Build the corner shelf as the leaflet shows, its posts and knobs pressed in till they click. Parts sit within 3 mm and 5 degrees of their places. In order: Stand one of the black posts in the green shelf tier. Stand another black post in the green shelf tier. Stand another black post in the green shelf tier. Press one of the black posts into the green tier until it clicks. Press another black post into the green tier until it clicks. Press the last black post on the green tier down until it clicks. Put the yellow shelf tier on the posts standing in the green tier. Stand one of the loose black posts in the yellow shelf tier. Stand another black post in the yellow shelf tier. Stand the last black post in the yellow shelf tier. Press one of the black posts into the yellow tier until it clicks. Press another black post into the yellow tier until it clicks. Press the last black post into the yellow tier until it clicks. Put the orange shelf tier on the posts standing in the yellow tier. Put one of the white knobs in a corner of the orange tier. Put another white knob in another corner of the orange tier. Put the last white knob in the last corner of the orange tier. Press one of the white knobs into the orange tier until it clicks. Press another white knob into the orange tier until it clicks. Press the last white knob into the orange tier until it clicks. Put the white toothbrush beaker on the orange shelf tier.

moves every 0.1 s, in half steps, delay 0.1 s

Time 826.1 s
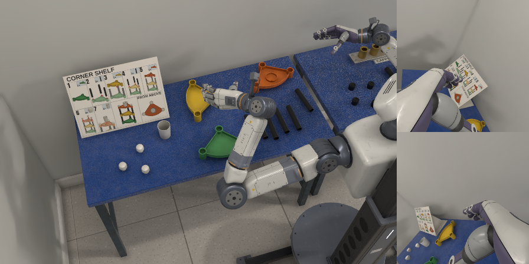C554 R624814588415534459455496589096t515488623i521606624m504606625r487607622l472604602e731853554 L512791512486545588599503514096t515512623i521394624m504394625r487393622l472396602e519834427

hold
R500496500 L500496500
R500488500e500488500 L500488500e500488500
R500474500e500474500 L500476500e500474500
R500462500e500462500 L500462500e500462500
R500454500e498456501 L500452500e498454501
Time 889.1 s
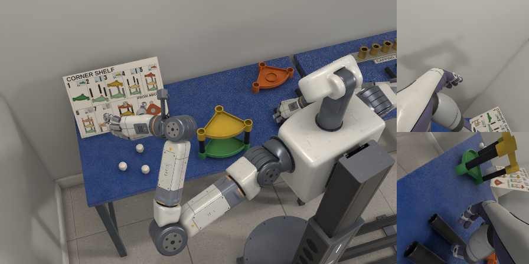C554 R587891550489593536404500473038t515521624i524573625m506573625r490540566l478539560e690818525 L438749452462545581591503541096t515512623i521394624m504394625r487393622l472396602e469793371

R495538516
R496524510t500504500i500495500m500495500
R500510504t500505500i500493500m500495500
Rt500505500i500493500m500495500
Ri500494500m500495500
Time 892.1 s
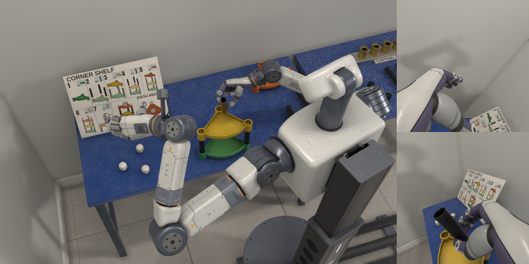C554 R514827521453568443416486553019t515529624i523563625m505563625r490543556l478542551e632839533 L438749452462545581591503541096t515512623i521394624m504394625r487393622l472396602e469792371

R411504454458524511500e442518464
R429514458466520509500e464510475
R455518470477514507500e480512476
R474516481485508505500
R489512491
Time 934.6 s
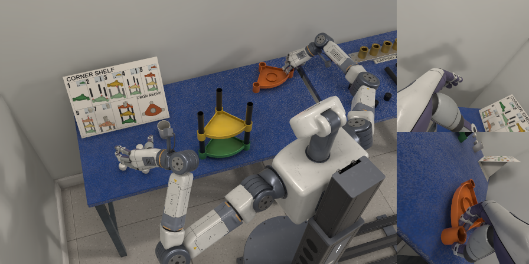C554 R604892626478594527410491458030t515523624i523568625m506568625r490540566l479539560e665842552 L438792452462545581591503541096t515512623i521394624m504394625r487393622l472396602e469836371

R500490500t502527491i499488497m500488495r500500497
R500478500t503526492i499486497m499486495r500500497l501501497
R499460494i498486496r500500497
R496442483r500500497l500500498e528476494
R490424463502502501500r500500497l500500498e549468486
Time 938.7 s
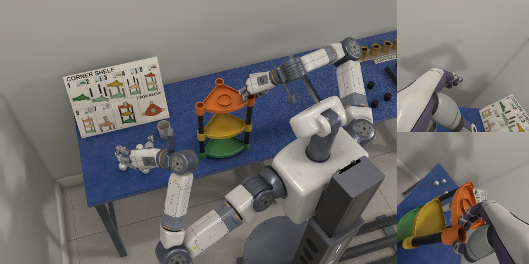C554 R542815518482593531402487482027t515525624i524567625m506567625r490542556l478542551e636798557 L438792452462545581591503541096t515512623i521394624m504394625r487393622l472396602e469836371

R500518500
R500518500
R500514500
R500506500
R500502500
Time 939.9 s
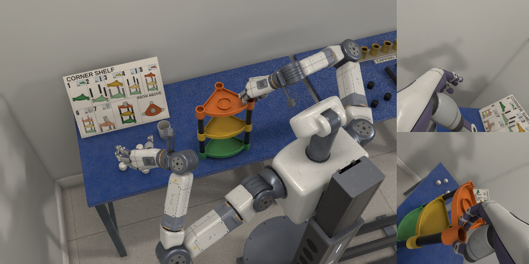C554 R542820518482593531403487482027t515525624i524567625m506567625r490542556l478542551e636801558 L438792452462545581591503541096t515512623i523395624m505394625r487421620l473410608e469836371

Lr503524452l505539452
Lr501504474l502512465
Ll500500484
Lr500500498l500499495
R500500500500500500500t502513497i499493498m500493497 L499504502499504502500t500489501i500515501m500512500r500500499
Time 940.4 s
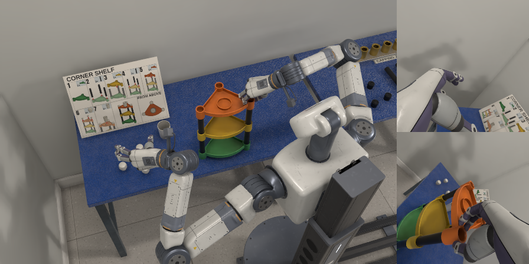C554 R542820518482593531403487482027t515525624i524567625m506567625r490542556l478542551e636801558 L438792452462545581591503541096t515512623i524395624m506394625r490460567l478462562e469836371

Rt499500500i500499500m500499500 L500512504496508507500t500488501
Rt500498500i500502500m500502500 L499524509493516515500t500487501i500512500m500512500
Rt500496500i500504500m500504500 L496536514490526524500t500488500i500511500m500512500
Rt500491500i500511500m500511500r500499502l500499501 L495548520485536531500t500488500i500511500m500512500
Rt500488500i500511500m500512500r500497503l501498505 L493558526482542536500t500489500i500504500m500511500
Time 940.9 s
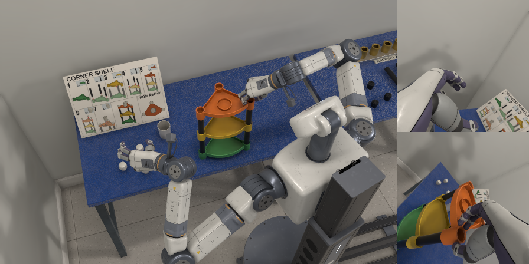C554 R542820518482593531403487482035t515522624i524571625m506571626r490542556l478542551e636801558 L438798454468545583595517527065t515494625i524415626m506412625r490460566l478461560e473845370

R500496500t500492500r500499506l500499504 L492562528481544538500t500496500i500504500m500505500
R500486500t500497500m500503499r500500504l501498504 L492562528481546538500t500497500m500503500e556562483
R504466500r500500503l500499504 L492562528481546538500t500497500m500502500l501500499e550542480
R511444502r500500502l501499504 L491564530480546539500t501483498i499509499m500509498r500500498l501500497
R523426512t500497500i500504500m501503500r500500502 L493562531480546539500t500495499i500503499m500503499r500500499l500500499
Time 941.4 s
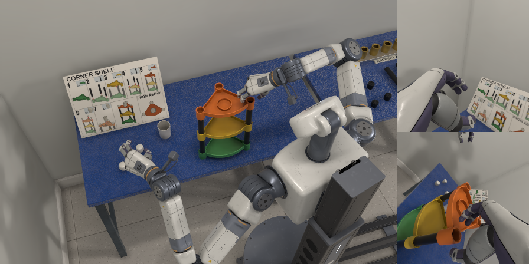C554 R542815518482593531403487482054t515512624i524581625m506581625r490540563l478539557e636799558 L437814462486552584585549483049t515485624i524422626m506421625r490460566l479461560e486863366

R541418525r500500502 L493560531481544538500t500503500i500498500m500498500r500500501l500500501
R558416536r500500502 L491560530482544536500r500500501
R568422542m500501500e560482488 L493560531484544537500
R573428545r500500501 L492562532483544539500t500502500
R573434545 L492564532482546541500
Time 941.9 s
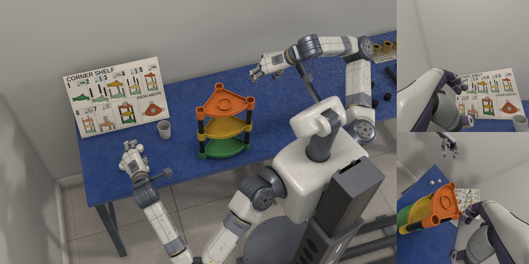C554 R556794526482593531403487482060t515509624i524584625m507584625r490540565l479539559e646793555 L435831470499563577551567446048t515484624i524422625m506421625r490460566l479461560e488863364

R562448536 L492564532479546541500
R544466525 L493566534479546541500
R525482513 L493566534480546539500
L493566531481544538500
L494564529482542536500
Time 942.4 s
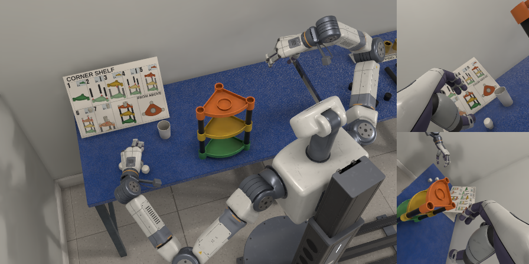C554 R568784533482593531403487482060t515509624i524584625m507584625r490540566l479539559e656793553 L433849478504577564499564423048t515485624i524422625m506421625r490460566l479461560e479861373

L494568529481544538500
R500500500 L494572529480546539500
L495572527480546539500
L498576527480546539500
L499578525481544538500
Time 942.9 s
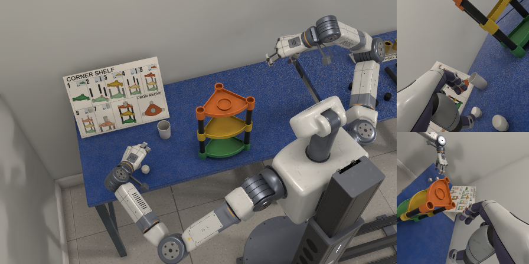C554 R568784533482593531403487482060t515509624i524584625m507584625r490540566l479539559e656793553 L432868485499587549448541425048t515485624i524422625m506421625r490460566l479461560e469854384

L500574519483538534500
L500566514488532528500
L500552507491522518500
L500536504495510508500
L500520500498504503500
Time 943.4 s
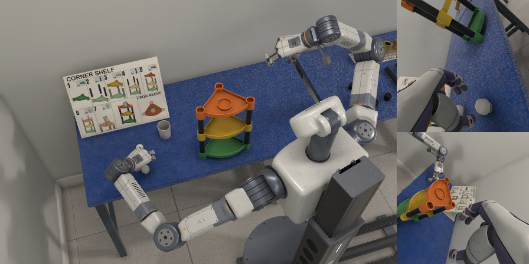C554 R568784533482593531403487482060t515509624i524584625m507584625r490540566l479539559e656793553 L431885488490591540422517440048t515485624i524422625m506421625r490460566l479461560e465856395

hold
L500502500
hold
hold
L501510503
L501524503
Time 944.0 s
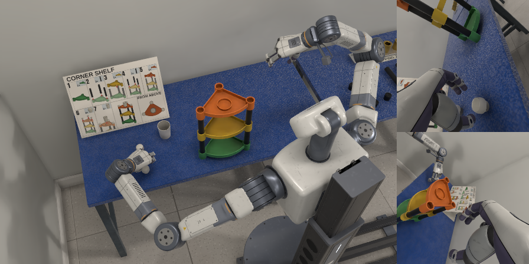C554 R568784533482593531403487482060t515509624i524584625m507584625r490540566l479539559e656793553 L431886488489591540421517441048t515485624i524422625m506421625r490460566l479461560e465857396

L500540504
L498546503t500495500i500505500m500504500
L501536503
L502522501t500495500i500505500m500504500
L500508500t500496500i500505500m500504500
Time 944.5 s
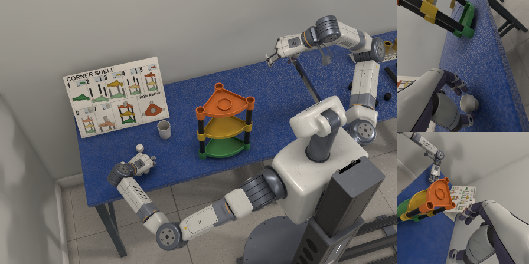C554 R568784533482593531403487482060t515509624i524584625m507584625r490540566l479539559e656793553 L431895489489591540421517441041t515481624i524426625m506425625r490460566l479461560e466860398

Lt500497500i500505500m500504500
Lt500497500i500505500m500504500
Lt500497500i500505500m501504500
Lt500496500i500505500m501504500
L500498500t500501500i500500499m500504500
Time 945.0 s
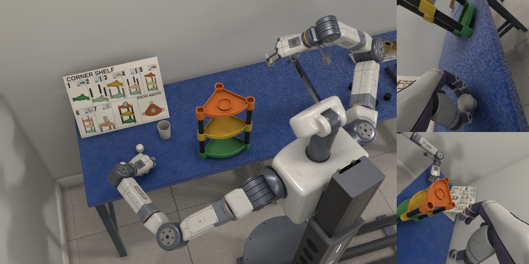C554 R568784533482593531403487482060t515509624i524584625m507584625r490540566l479539559e656793553 L431896489489591540421517441031t515477624i524433626m506431625r490460566l479461560e467861398

L500490500t500497499i500502499m500501500
L500478500t501489498i499505499m500503499r500499498l500500498
L502462501t501483496i499508498m500505498r500500497l501500497
L506446501t501488497i499507498m500504498r500500497e489474491
L518426502500502500500t501488497i499508498m499505498r500500497l501499497
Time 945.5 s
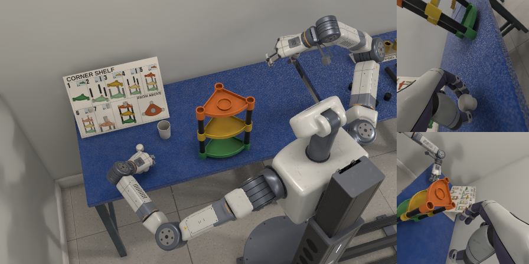C554 R568784533482593531403487482060t515509624i524584625m507584625r490540566l479539559e656793553 L431890490489591540421517441028t515476624i524434625m507432625r490460564l479461558e466859397

L531412503500504500500r500500497
L545406504500506500500t501487498r500500497l500500498
L554404508500506500500r500500497l500500498
L561396508500508500500m500506498l500500498
L567390509500510500500t501485496i499508498r500499497l500499498
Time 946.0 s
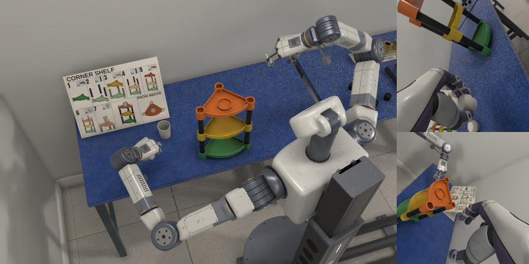C554 R568784533482593531403487482060t515509624i524584625m507584625r490540566l479539559e656793553 L442867491490591540419516444028t515476624i524434625m506432625r490460559l479460554e463851394

L569388510501510498500i499509498l500499498
L571390511501510498500t501483496m500507498
L566398511500510500500i498510498r499499499l500499499
L566402511500510500500l500499499
L567404513501510498500i498510497r500498499
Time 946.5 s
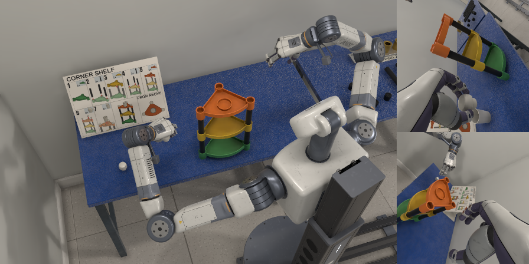C554 R568784533482593531402487482060t515509624i524584625m507584625r490540566l479539559e656793553 L460838493493591541414516452028t515476624i524434626m506432625r490459557l478459551e459844400

L570404516501512498500
L578404518500512500500
L584408520500512500500
L588418524501512498500
L590430525499514497500e500460580
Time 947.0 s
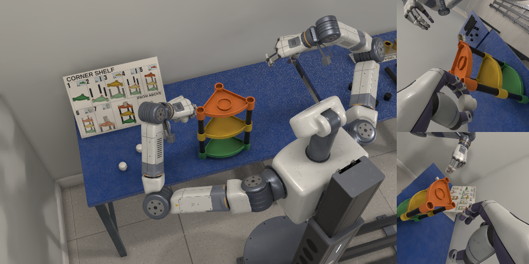C554 R568784533482593531402487482060t515509624i524584625m507584625r490540566l479539559e656793553 L480814498498591541409516461028t515476624i524434625m506432625r490457556l478458551e455837419

L597444530500514500500
L605458535500514500500
L614476540501514498500
L616492541501514498500
L612506539501516498500
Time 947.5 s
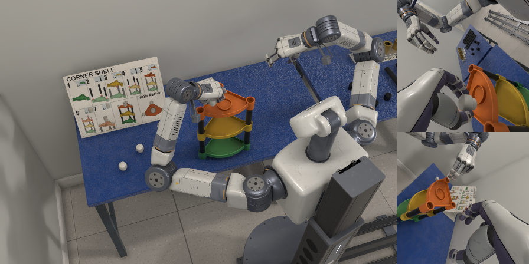C554 R568784533482593531402487482060t515509624i524584625m507584625r490540566l479539559e656793553 L508802507503591541405516472028t515476624i524434625m506432625r490457556l478458551e458828442

L608516539501514498500
L608522539501514498500
L602526537500514500500
L582528527500512500500t503483496r499500500
L557526519501508498500
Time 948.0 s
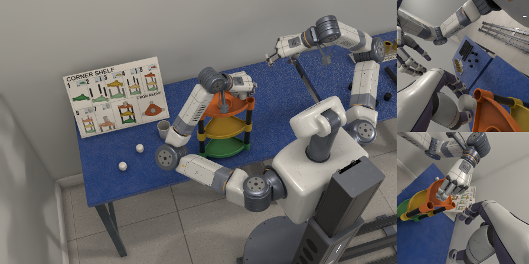C554 R568784533482593531402487482060t515509624i524584625m507584625r490540566l479539559e656793553 L536807517509591540402516485028t515476624i524434625m506432625r490457556l478458551e466827461

L527520510501504498500
L510514504
hold
L500502500
hold
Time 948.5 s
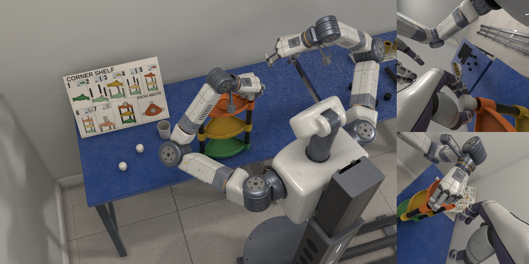C554 R568784533482593531403487482060t515509624i524584625m507584625r490540566l479539559e656793553 L542811518510591540402516488028t516476624i524434625m506433625r490457556l478458551e469830466

hold
L500504500
L500510500501502503500
L500514500
L500516500499500502500
L500514500t501482495m500506498
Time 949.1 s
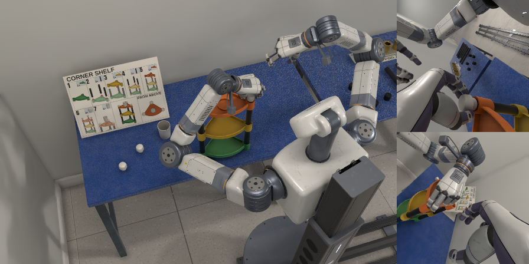C554 R568784533482593531403487482060t515509624i524584625m507584625r490540566l479539559e656793553 L542813518509591540402515488028t516476624i524434625m506433625r490457556l478458551e469831465

L500510500
hold
L500502500
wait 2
L500504500
L500506500
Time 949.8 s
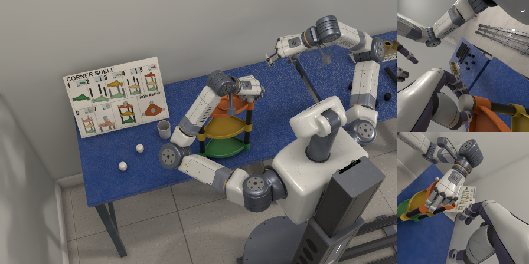C554 R568784533482593531403487482060t515509624i524584625m507584625r490540566l479539559e656793553 L542815518509591540402515488028t515476624i524434625m506432625r490457556l478458551e469832465

L500508500
L500506500t501487497i499507498m500505499
Lt500496499i500503499m500502499
Lt500501500i500499500m500499500
Lt500503500i500497500m500497500
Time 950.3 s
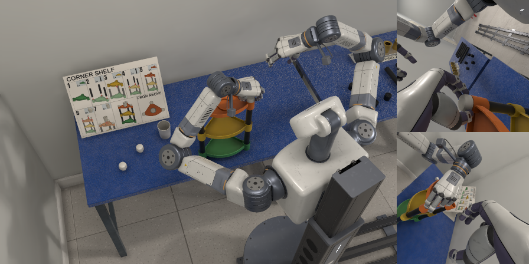C554 R568784533482593531403487482060t515509624i524584625m507584625r490540566l479539559e656793553 L542816518509591540402515488028t515476624i524434625m506432625r490457556l478458551e469833464

Lt500504500i500495500m500495500
Lt500510500i500487500m500488500r500502504l500502504
Lt500507500i500490500m500492500r500501504l500501503
L500500500t500504500r500500505l501502505
Lr500501505l501500503
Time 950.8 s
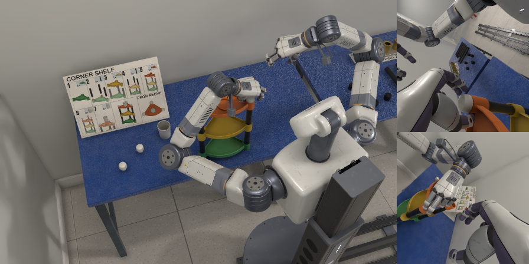C554 R568784533482593531403487482060t515509624i524584625m507584625r490540566l479539559e656793553 L542817518509591540402515488049t515485624i524422626m506421625r490459559l478460554e469833464

Lt500499500r500501505l500500503
Lr500501503l500500502
Lr500500502
Ll501500501
Ll501500501
hold
L500490500
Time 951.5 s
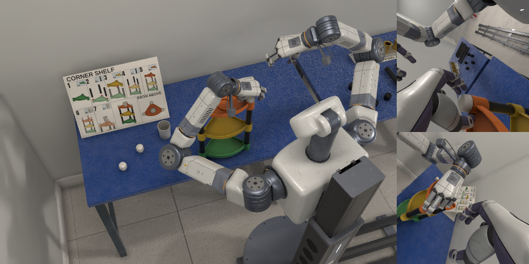C554 R568784533482593531403487482060t515509624i524584625m507584625r490540566l479539559e656793553 L542817518509591540402515488049t515485624i524421625m506421625r490459566l479460559e469833464

L498476499l500501501
L493456500500498500500
L480442502500496500500
L452438505501492503500
L425446510501488503500
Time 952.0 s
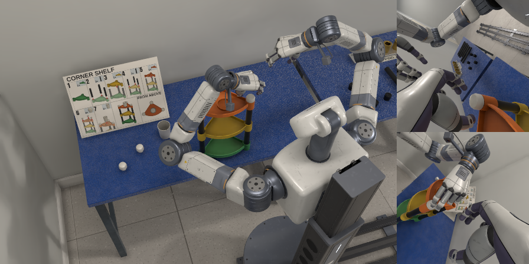C554 R568784533482593531403487482060t515509624i524584625m507584625r490540566l479539559e656793553 L539807519508591540402515486049t515485624i524421625m506421625r490459566l478461560e469827466

L400470513500484504500
L384494515500482504500
L378516514500482504500e470504446
L381530513500482504500
L383542510500482504500
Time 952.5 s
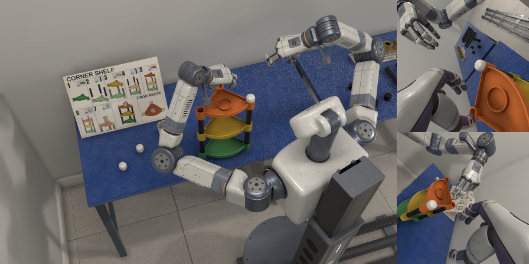C554 R568784533482593531403487482060t515509624i524584625m507584625r490540566l479539559e656793553 L510804522499592540405512472049t515485624i524421625m506421625r490459566l478461560e463824457

L386550509500482504500
L390560507499482506500
L391564505499482506500
L397566502500484504500
L406568500500484504500
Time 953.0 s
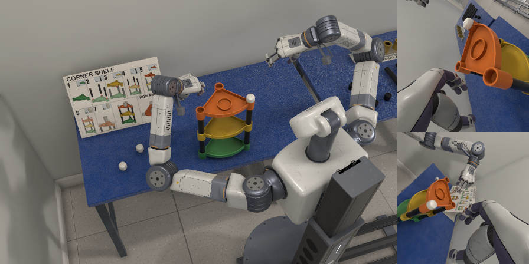C554 R568784533482593531403487482060t515509624i524584625m507584625r490540566l479539559e656793553 L480818524489592538410508457049t515485624i524421625m506421625r490459566l478461560e458831443

L408574500500484504500
L409578498500484504500
L411582496500484504500
L413588493500484504500
L414592491500486504500e501524456
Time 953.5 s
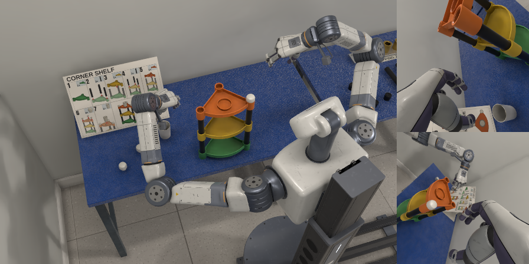C554 R568784533482593531403487482060t515509624i524584625m507584625r490540566l479539559e656793553 L456839523481591536417505444049t515485624i524421625m506421625r490459566l478461560e457839431

L416596490501486506500
L421600486500486504500
L427602485500486504500
L430600484500486504500
L437600484500486504500
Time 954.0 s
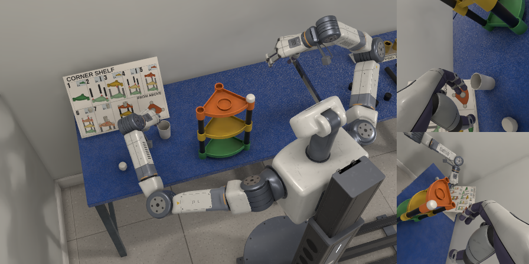C554 R568784533482593531403487482060t515509624i524584625m507584625r490540566l479539559e656793553 L435865520473591533425502434049t515485624i524421625m506421625r490459566l478461560e458846422

L448594484501488503500
L461582487501492503500
L478558491
L490534496499498502500
L498516499
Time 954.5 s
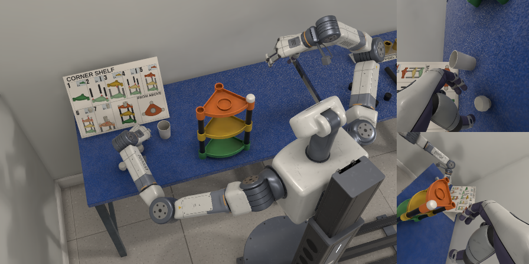C554 R568784533482593531403487482060t515509624i524584625m507584625r490540566l479539559e656793553 L424885517469590531430500429049t515485624i524421625m506421625r490459566l478461560e460853419

hold
hold
hold
L499510502
L496522502
L498538503
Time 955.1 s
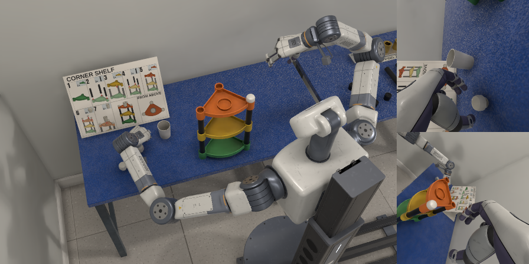C554 R568784533482593531403487482060t515509624i524584625m507584625r490540566l479539559e656793553 L424887517469590530430500429049t515485624i524421625m506421625r490459566l478461560e461854419

L498544503t500495500i500505500m500505500
L498536503
L497520501t500495500i500505500m500505500
L500508500t500496500i500505500m500505500
L500502500t500496500i500505500m500505500
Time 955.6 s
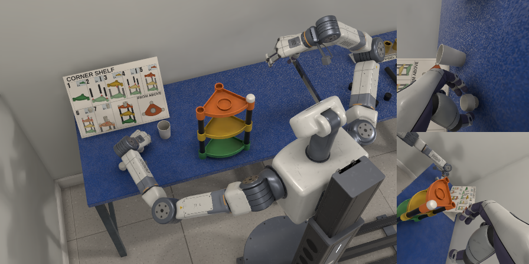C554 R568784533482593531403487482060t515509624i524584625m507584625r490540566l479539559e656793553 L423895517469590530430500429040t515480624i524426625m506426625r490459566l478461560e462857420

Lt500496500i500505500m500505500
Lt500496500i500505500m500505500
Lt501500500i500503500m500505500
L500498500t500497499m500501499
L500490500t501489498i499504499m500502499r500500498l501499498
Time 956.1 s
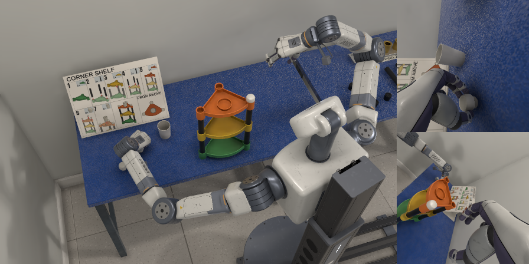C554 R568784533482593531403487482060t515509624i524584625m507584625r490540566l479539559e656793553 L423896517469590530430500429030t515478625i524432626m506433626r490459566l478461560e462857420

L500478500t501482496i499507498m500505498r500500497e494486494
L504458500t501482496i499508498m500507498r500500497l501500497
L509438501t501483495i499511497m500509497r500500497l501500497
L526422504t502483496r500500497
L541410506r500500497l500500498
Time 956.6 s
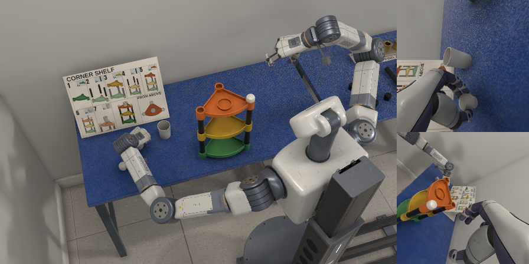C554 R568784533482593531403487482060t515509624i524584625m507584625r490540566l479539559e656793553 L424888517469590530430500429027t515475624i524432626m506433625r490460562l479461556e461853419

L560404509r500500497l500500498
L573398512
L579400514r500499497l500499498
L580406515
L584408517
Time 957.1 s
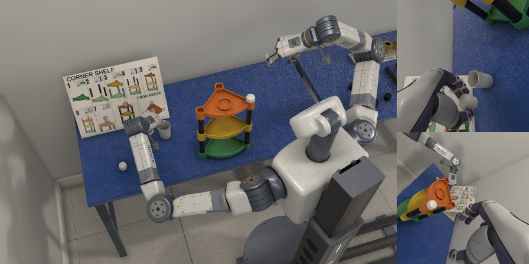C554 R568784533482593531403487482060t515509624i524584625m507584625r490540566l479539559e656793553 L439862520469590530430500428027t515475624i525432625m506433625r490459558l479460553e458847419

L586408521r500499499l500499499
L584410520e494466543
L586414521
L588416522r499499499l500499499
L591420524
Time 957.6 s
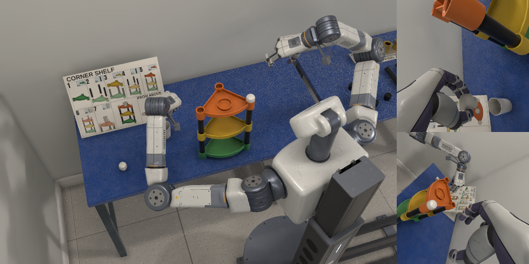C554 R568784533482593531403487482060t515509624i524584625m507584625r490540566l479539559e656793553 L462839525469590530430500428027t515475624i525432625m506433625r490458557l478459551e457839428

L593420525
L595424526
L599426526
L604430527
L605444528
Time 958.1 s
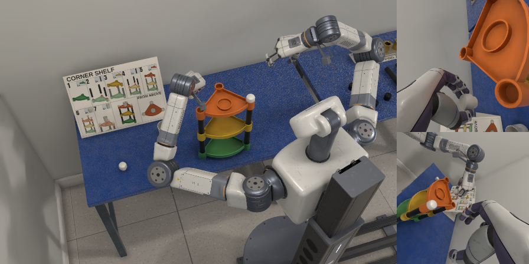C554 R568784533482593531402487482060t515509624i524584625m507584625r490540566l479539559e656793553 L487818531469590530430500429027t515475624i525432625m506433625r489457556l478458551e460829448

L604460527
L590482523
L568500516
L535510508
L512512503501500498500
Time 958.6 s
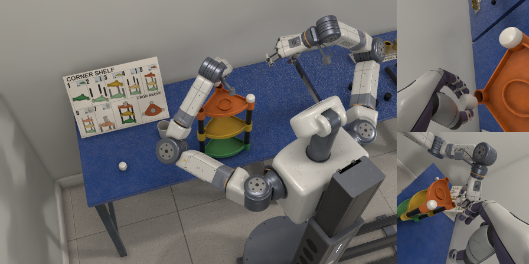C554 R568784533482593531403487482060t515509624i524584625m507584625r490540566l479539559e656793553 L511810537469590530430499428027t515475624i525432625m506433625r489457556l478458551e468821464

L500508500
hold
L500500500
hold
hold
L499500502497500498500
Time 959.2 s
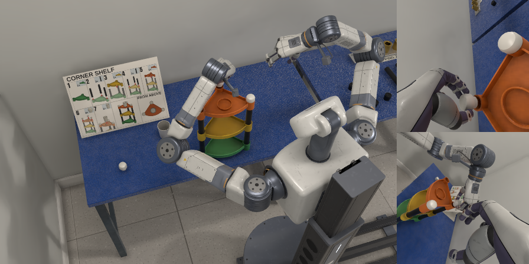C554 R568784533482593531403487482060t515509624i524584625m507584625r490540566l479539559e656793553 L513811538469590530430500428027t515475624i525432625m506433625r489457556l478458551e468822464

L499502502493500496500
L498502503490500494500
L497504505488500493500
L498508503492500495500
L499514502495500497500
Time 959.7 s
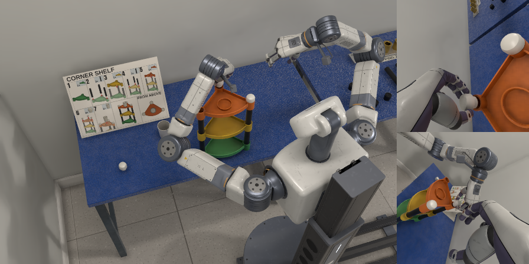C554 R568784533482593531403487482060t515509624i524584625m507584625r490540566l479539559e656793553 L512812538474594523430498428027t515475624i525432625m506433625r489457556l478458551e469821466

L498516499
L498512499
L500506500
hold
hold
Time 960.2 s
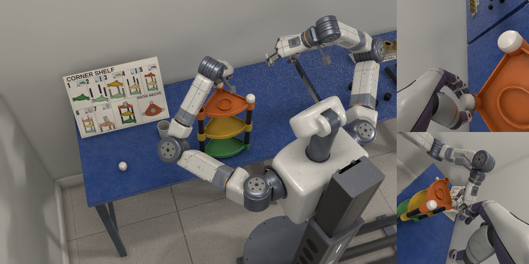C554 R568784533482593531403487482060t515509624i524584625m507584625r490540566l479539559e656793553 L512815538474594522430498428027t515475624i525432625m506433625r489457556l478458551e469823465

L500504500
L500506500
L500508500
L500506500t502487497i498508498m500506498
Lt501495499i499503499m500502499
Lt500501500i500499500m500499500
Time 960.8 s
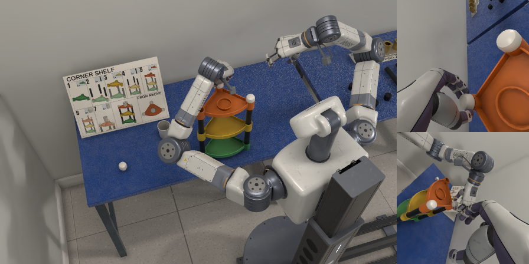C554 R568784533482593531403487482060t515509624i524584625m507584625r490540566l479539559e656793553 L512816538474594522430498428027t515475624i524432625m506433625r489457556l478458551e469824465

Lt500503500i500497500m500496500
Lt500504500i500495500m500494501
Lt500510500i500489500m500489501r500500503l501502503
Lt500507500i500492500r500501504l501503505
Lm500495500r501502507l501502506
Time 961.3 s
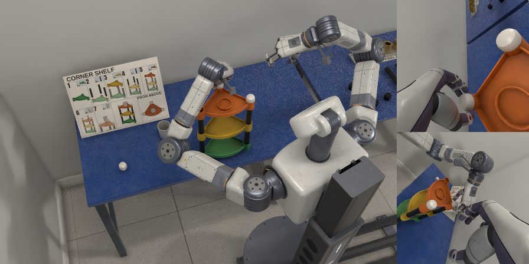C554 R568784533482593531403487482060t515509624i524584625m507584625r490540566l479539559e656793553 L512816538474594522430498428041t515481625i524426626m506426626r489458557l478459551e469824465

L500500500r500500504
Lr500500503l500500504
Lr500500502l500500502
Lr500500502l500500502
Lr500500502
